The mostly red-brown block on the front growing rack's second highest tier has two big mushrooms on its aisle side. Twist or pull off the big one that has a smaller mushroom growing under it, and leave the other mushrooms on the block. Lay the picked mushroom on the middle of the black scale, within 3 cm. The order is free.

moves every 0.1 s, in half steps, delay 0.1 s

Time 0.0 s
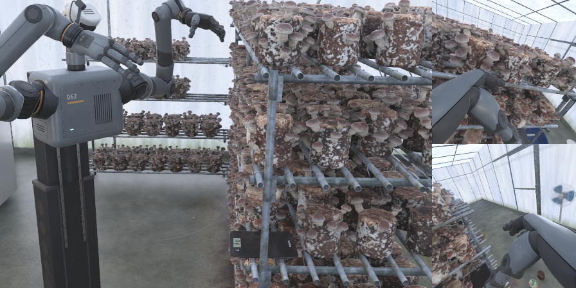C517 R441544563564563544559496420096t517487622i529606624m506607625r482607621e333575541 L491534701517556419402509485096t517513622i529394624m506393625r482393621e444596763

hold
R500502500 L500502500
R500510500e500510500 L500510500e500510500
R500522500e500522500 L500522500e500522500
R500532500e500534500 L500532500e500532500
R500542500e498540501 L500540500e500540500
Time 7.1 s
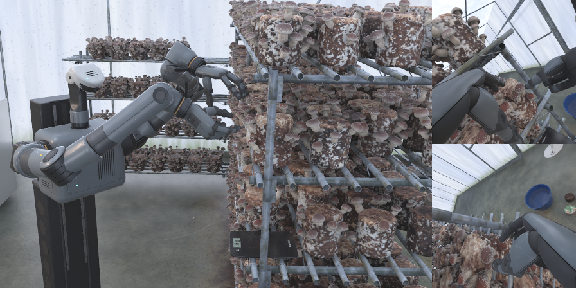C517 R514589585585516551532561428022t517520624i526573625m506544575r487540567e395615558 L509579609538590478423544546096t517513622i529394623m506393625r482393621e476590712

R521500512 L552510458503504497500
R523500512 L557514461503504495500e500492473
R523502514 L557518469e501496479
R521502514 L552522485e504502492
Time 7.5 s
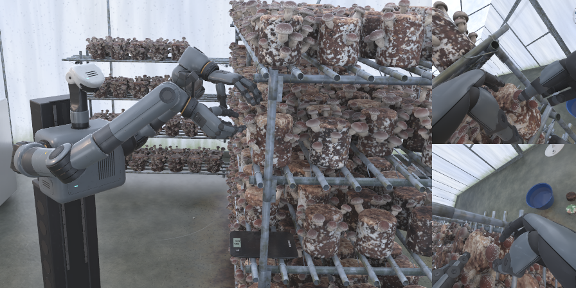C517 R519590588585516551532561428022t517520624i526573625m506544575r487540567e399614561 L521582600540589479425545549096t517513622i529394623m506393625r482393621e477589706

R519502515 L547530502499502498500e502504508
R516504512 L535530510e500506515
R514502510 L520526510
R510500505 L508522506
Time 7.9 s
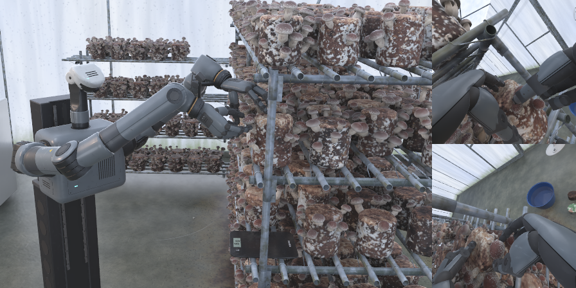C517 R523590590585516551532561428022t517520624i526573625m506544575r487540567e402613564 L529588601540589479426545550096t517513622i529394623m506393625r482393621e477590708

R506500504 L503520501
R505502503 L502524499
L504526499i500503501m500503501
Li499505502
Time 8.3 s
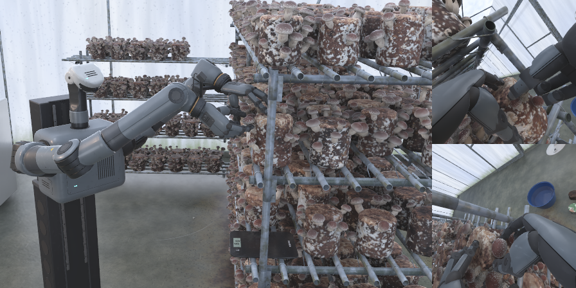C517 R524590591585516551532561427022t517520624i526573625m506544575r487540567e402613565 L529589602542588477427548549096t517513622i530389622m506388623r482393621e477591710

Lm500506502
Li499508503m500508502
Li499509503
Lm500509502
Li499510504m500510503
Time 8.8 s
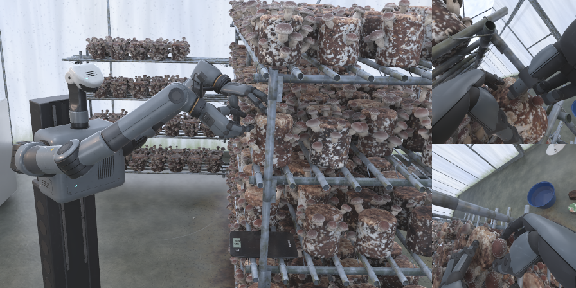C517 R524590591585516551532561427022t517520624i526573625m506544575r487540567e402613565 L529589601543587476428549549096t517513622i529390622m506389623r482393621e478591710

R506502498 Lm500510503
R508504498 Li499511504m500511503
Li499511504
R505502496 Li499512504m500512502
Li499512504m500512502
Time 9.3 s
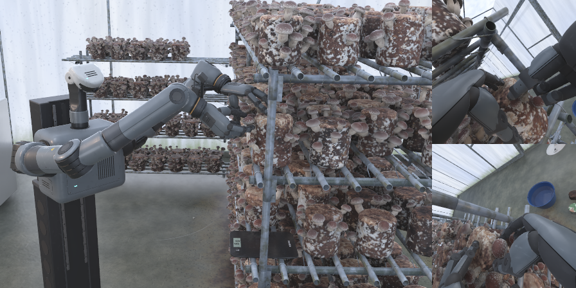C517 R524590591585516551532561427022t517520624i526573625m506544575r487540567e403613566 L529589601543587476428549549096t517513622i529392623m506390624r482393621e478591710

Lm500512502
Li499512504m500513502
Li499512504
hold
L504524499i499512504m500513502
Li499513504
Lm500514502
hold
hold
Li499513504
Lm500514502
hold
Li499513504m500515502
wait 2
Rt500502500i500498500 Li499513504
Rt500506500i500494500
Li499514504m500515502
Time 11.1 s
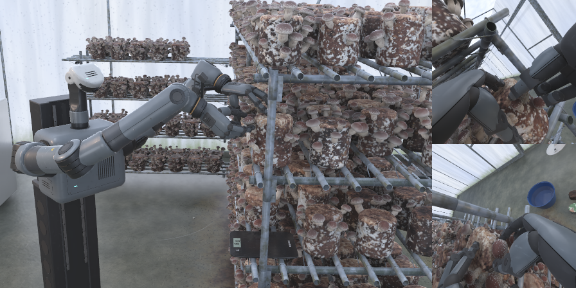C517 R524590591585516551532561428020t517521624i526571625m506544575r487540567e403613566 L529589601543587476428549548096t517513622i529394623m506392624r482393621e478591710

R503500501t500505500i500494500
Rt499500500i500494500
Rt500504499i500495499 Lm500515502
Rt501510498i499490497m500500497r500500497
Rt501513497i499488496 Lm500515502
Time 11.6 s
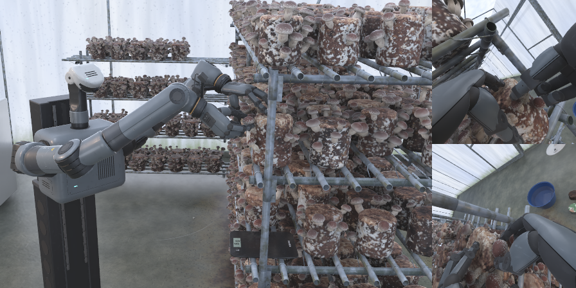C517 R524590591585516551532561427013t517525624i525566625m506544574r487540566e403613566 L529589601543587476428550548096t517513622i529394623m506393625r482393621e478591710

Rt501513497m500500497r500500497
Rt501508498i499492498m500500497r500500497
R500500500t501509498i499491497m500500497r500500497
R500498500t501507499i499492498m500500497r500500497
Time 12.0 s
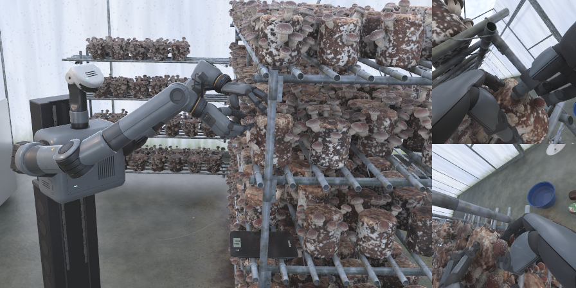C517 R524590591585516551532561427012t516527623i525566625m506544570r487540562e403613566 L529589601543587476428550548096t517513622i529394624m506393625r482393621e478591710

R500496500t501508498i499491497m500500497r500500497
R499496498t502510498i499489497m500500497 Lm500515502
R497494499t502512497i499487496m500500497r500501497
R497492499t503513497i499485496m500500497
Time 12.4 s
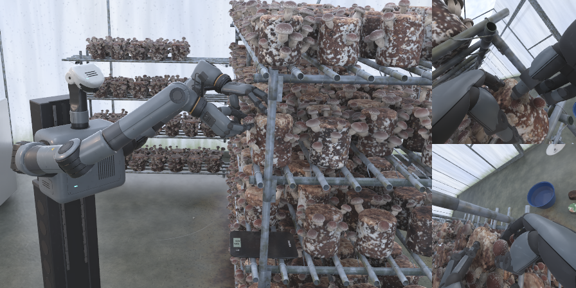C517 R524590591585516551532561428011t516528623i525566625m506544566r487540559e403612566 L529589601543587476428550548096t517513622i529394624m506393625r482393621e477591710

R497490499t503514496i499483494 Li499513503
R495486497t503515496i499482494m500501498r500501499 Lm500515502
R493484498t503514496
R488480495r500501499 Li499512503
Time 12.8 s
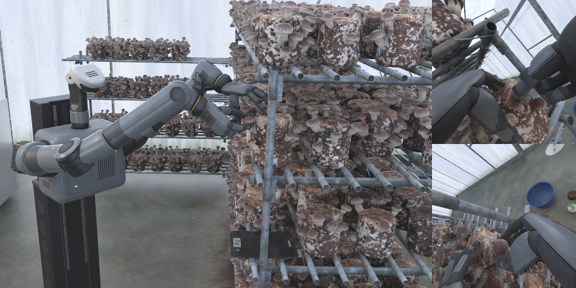C517 R524588591585516551532561428010t516529623i525565625m506545564r487542557e402611566 L529589601544587476428550549096t517513622i529395623m506393625r482393621e477591711

R487488492t503511497i499486495r500501499
R487492492t503506499i499492498
R480494492t503505499
R485498492t503506499
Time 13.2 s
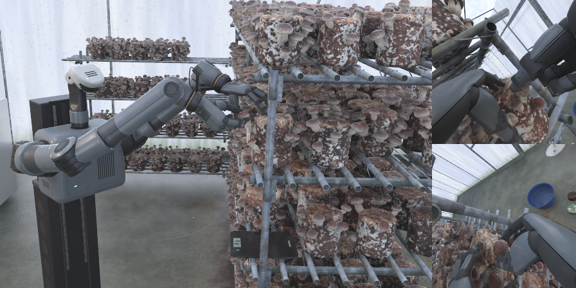C517 R519585589585516551532561427011t516527623i525565625m506545564r486543556e400611563 L529589601543587476428550548096t517513622i529394623m506393625r482393621e477591710

hold
R504502499
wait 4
R503502501 Li499511503
hold
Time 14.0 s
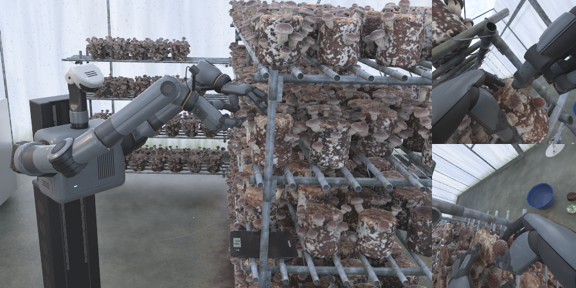C517 R518585589585516551532561428012t517526624i525565625m506545564r486543556e399611563 L529589601543587476428550548096t517513622i529394623m506393625r482393621e478591710

hold
R496504499494496500500 L504516499
R489508499486492502500 L502504499m500516501
R481514500478486503500e491510486 L499494498i499511503m500515501
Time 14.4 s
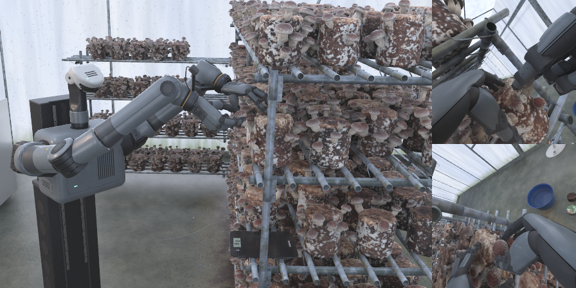C517 R517586589584518552534558426012t517526624i525565625m506545564r486543556e398612562 L529588601543587476428549549096t517513622i529395624m506394625r482393621e477590710

R476516504472482503500e491514484 L492484496i499510502
R476520504470482503500e486510483 L479478492i499508502m500507501
R478524503470480503500 L463474491i500504500m500499500
R478528503470480503500 L451472505i501493499m500489499
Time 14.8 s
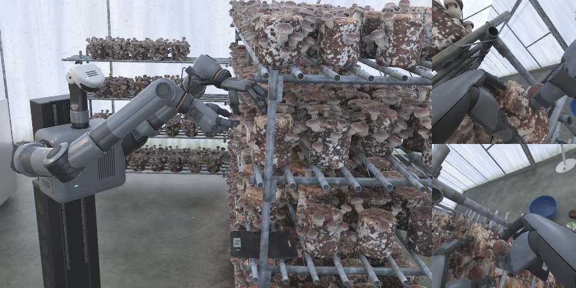C517 R513590590576532557542543420012t517526624i525565625m506545564r486543556e395614558 L526584600541589478426546550090t517513622i528406627m506407626r482393621e476588707

R480530502470482503500 L444476522i501488497m500487499
R485534507470480503500 L445482539m500490499
R490536507470480503500 L451490549i501494498m500495499e497512537
R494542506470482503500 L454494553e498516539
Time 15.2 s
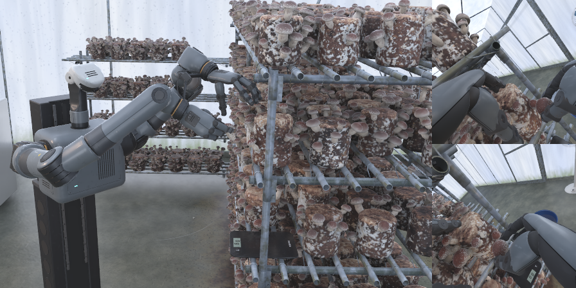C517 R508598591566547558553526419012t517526624i525565625m506545564r486543556e393616555 L515580606541589478426546550096t517513622i529398625m506394625r482393621e475588714

R496546506470482503500 L453496551e496514539
R497550505470480503500 L451494551e495514537
R501554504470482503500 L452494553
R506558506470482503500 L452494553
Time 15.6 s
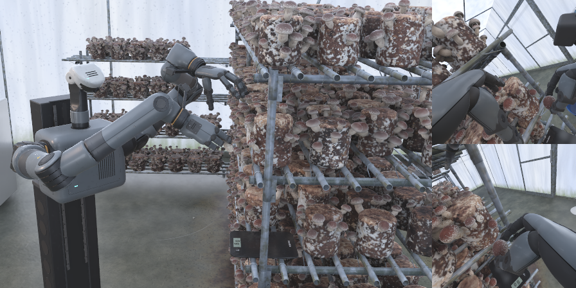C517 R507609592556562554564509423012t517526624i525565625m506545564r486543556e392619554 L505579618541589478426546550096t517513622i529394623m506393624r482393621e474592723

R509560510468482504500 L454494553
R513564508468482504500 L454494553
R517568507470482503500 L453494551
R521572508470484503500 L453494551
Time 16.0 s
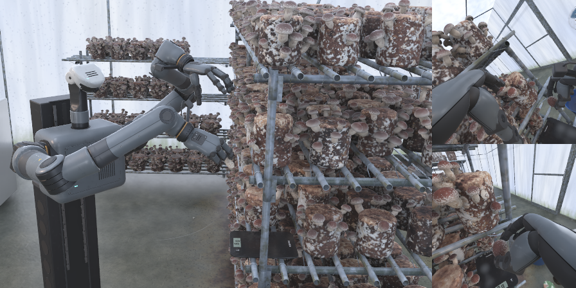C517 R510623593547576544574494433012t517526624i525565625m506545564r486543556e393622555 L495577630541589478426546550096t517513622i529394623m506393624r482393621e472596730

R526574508470484503500 L455494550
R528576510470484503500t501508498 L460494544
R531576511468482504500i499493498 L466496538
R533576510468482504500t501509498i499491497 L474498529
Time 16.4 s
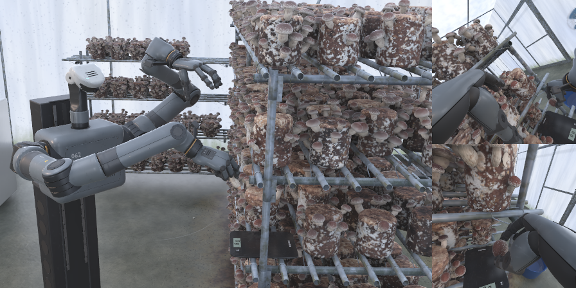C517 R515640595540587531582482445012t517527623i525565625m506545564r486543556e397625558 L486576640541589478426546550096t517513622i529394623m506393624r482393621e471599734

R535576512470484503500t502508498i499492497 L481498519
R537574511470484503500t502510498i499490497 L490498509
R537572511470482503500t503512498i499489497
R537570511468482504500t503513497i499487496 L500500500
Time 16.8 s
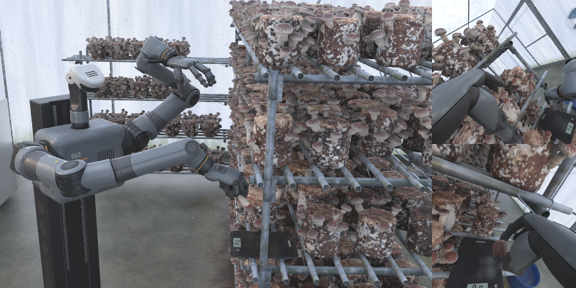C517 R523657596533593514589474462012t516527623i525565625m506545564r486543556e404628565 L482576644541589479426546550096t517513622i529394623m506393624r482393621e471600735

R536568514468484504500t503515496i499485495
R536562514470484503500t503516495i499483494
R536558514470482505500
R533554512470482505500t503515496
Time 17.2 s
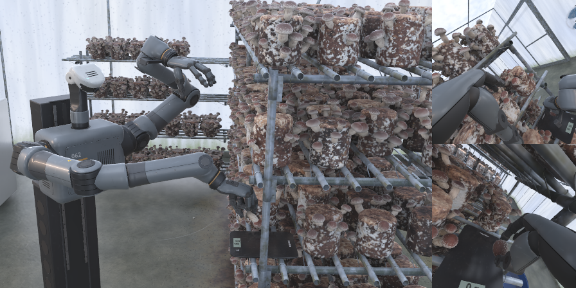C517 R531671598528596495594471481010t516528623i525565625m506545564r486543556e412631575 L482576644541589479426546550096t517513622i529394623m506393624r482393621e471600735

R531550513470484503500
R525542511474486504500
R520532510478488505500
R514522506484490503500t504513497i499486496
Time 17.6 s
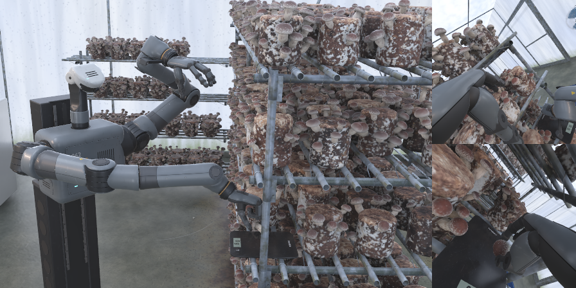C517 R537682600525594478596474498010t516528623i525565625m506545564r486543556e417633587 L483576644541589479426546550096t517513622i529394623m506393624r482393621e471600735

R510514505490494501500t504514496i499484495
R504506501496498499500t503509498i499489497
Rt502506499i499493498
hold
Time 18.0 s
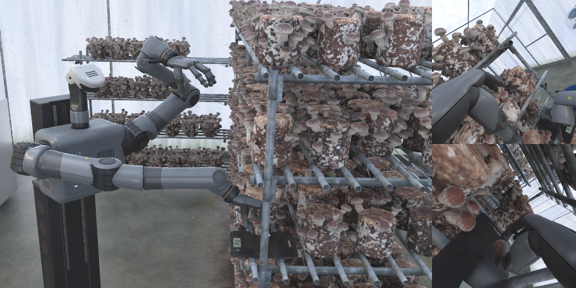C517 R539684601525593473597475504011t516527623i525564625m506545564r486543556e418634590 L483576644541589479426546550096t517513622i529394623m506393624r482393621e471600735

hold
hold
hold
R496498501
hold
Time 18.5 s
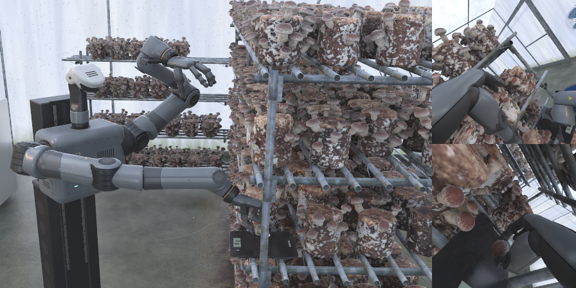C517 R539684601525593473597475504012t517526624i525564625m506545564r486543556e418634590 L482576644541589479426546550096t517513622i529394623m506393624r482393621e471600735

hold
hold
R503508501
R506518500e506498519
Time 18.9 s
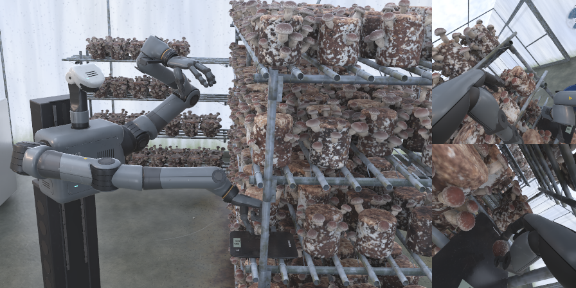C517 R539684601525593473597475504012t517526624i525564625m506545564r486543556e418634590 L482576644541589479426546550096t517513622i529394623m506393624r482393621e471600735

R506522500
R504520501
R500518500
R499514498
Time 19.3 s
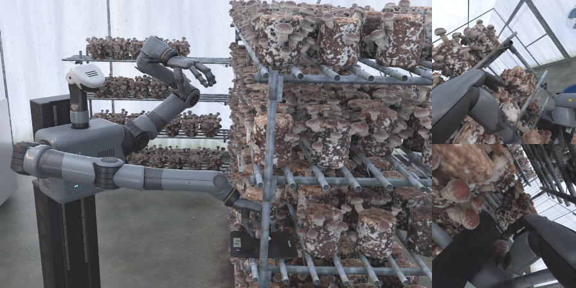C517 R540689601525593473597475504012t517526624i525564625m506545564r486543556e419635593 L483576644541589479426546550096t517513622i529394623m506393624r482393621e471600735

R500510500
R501506502
R500502500
hold
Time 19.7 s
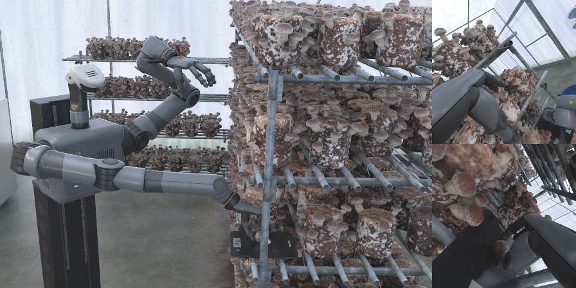C517 R540691601525593473597475504012t517526624i525564625m506545564r486543556e419636594 L482576644541589479426546550096t517513622i529394623m506393624r482393621e471600735

hold
hold
R500502500
R500504500
R500504500
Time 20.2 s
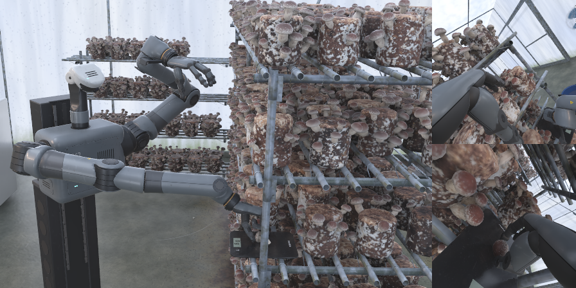C517 R540691601526593473597475504012t517526624i525565625m506545564r486543556e419636594 L482576644541589479426546550096t517513622i529394623m506393624r482393621e471600735

hold
Rt503509498i499491497
Rt503511498i499489497
Rt502509498i499491498
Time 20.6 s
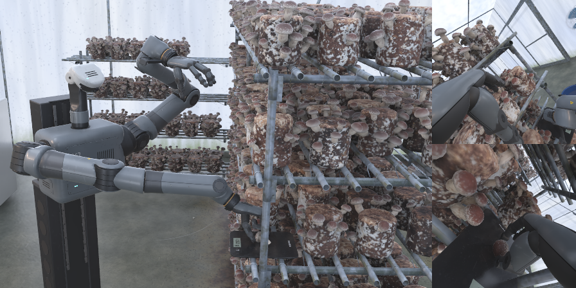C517 R540691601526593473597474504012t517527623i525564625m506545564r486543556e419636594 L482576644541589479426546550096t517513622i529394623m506393624r482393621e471600735

Rt501503499i500497499
R500500500t500499500i500501500
Rt500498500i500501500
Rt500498500i500502500
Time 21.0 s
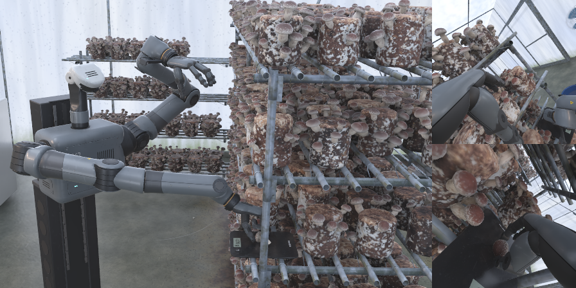C517 R540691601525593473597475504014t516525623i525566625m506545564r486543556e419636594 L482576644541589479426546550096t517513622i529394623m506393624r482393621e471600735

Rt500497500i500502500
Rt500494500i500506500m500500502r500499502
R498498501t500496500i500506500m500499505r500499505
R498496501i500504500m500498507r500498508
